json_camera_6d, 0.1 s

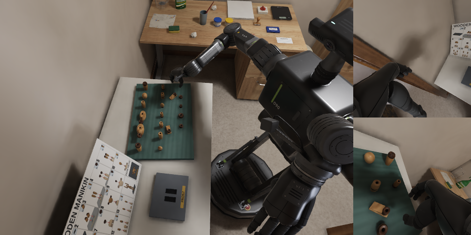R 1 -211 1301, -2 53 85, -68 -63 38, 45, tips 15 17 124, 23 77 125, 6 77 125, -10 40 66, -21 39 60. L 201 207 486, 1 55 83, 58 -68 44, 96, tips 15 12 123, 21 -106 124, 4 -106 125, -13 -107 122, -28 -104 102. Base. Camera 1050, -1 -55 -83
{"right": {"position": [0.001, -0.211, 1.301], "rotation": [-0.735, 0.570, -0.367, -0.678, -0.630, 0.378], "gripper": 0.045, "thumb": [0.015, 0.017, 0.124], "index": [0.023, 0.077, 0.125], "middle": [0.006, 0.077, 0.125], "ring": [-0.010, 0.040, 0.066], "little": [-0.021, 0.039, 0.060]}, "left": {"position": [0.201, 0.207, 0.486], "rotation": [-0.811, -0.480, 0.333, 0.584, -0.680, 0.443], "gripper": 0.096, "thumb": [0.015, 0.012, 0.123], "index": [0.021, -0.106, 0.124], "middle": [0.004, -0.106, 0.125], "ring": [-0.013, -0.107, 0.122], "little": [-0.028, -0.104, 0.102]}, "base": [0.000, 0.000, 0.000]}

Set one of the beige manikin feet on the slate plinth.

{"right": {"position": [-0.001, -0.203, 1.310], "rotation": [-0.741, 0.564, -0.364, -0.671, -0.635, 0.382], "gripper": 0.045, "thumb": [0.015, 0.017, 0.124], "index": [0.023, 0.077, 0.125], "middle": [0.006, 0.077, 0.125], "ring": [-0.010, 0.040, 0.066], "little": [-0.021, 0.039, 0.060]}, "left": {"position": [0.200, 0.207, 0.487], "rotation": [-0.811, -0.481, 0.333, 0.584, -0.681, 0.441], "gripper": 0.096, "thumb": [0.015, 0.012, 0.123], "index": [0.021, -0.106, 0.124], "middle": [0.004, -0.106, 0.125], "ring": [-0.013, -0.107, 0.122], "little": [-0.028, -0.104, 0.102]}, "base": [0.000, 0.000, 0.000]}
